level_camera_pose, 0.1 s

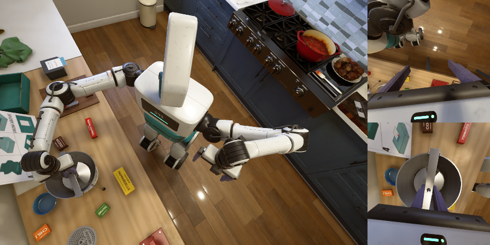R -390 893 115, 0 100 -1, 84 0 54, 25. L 219 700 122, 0 100 0, 83 0 -56, 128. Base. Camera 1089, 14 90 42, 99 -16 0
R403723279500600499584500554025 L555675281500600500583500444128 B500500500

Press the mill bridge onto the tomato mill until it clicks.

R403722279500600499584500554000
